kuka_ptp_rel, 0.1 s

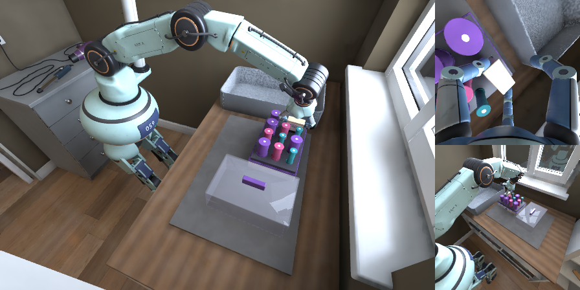R joints -1 56 50 33 67 -39, 667 135 122, 4 50 -86, 89 37 26, 76, tips 0 -43 146, 45 26 147, -37 23 147. Torso joints 268. Base. Camera 613 -547 638, -26 62 -74, 93 37 -1

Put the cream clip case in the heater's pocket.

PTP_REL {A1 0.16, A2 0.11, A3 -0.02, A4 0.54, A5 0.15, A6 -0.36}
GRIP(60.6)
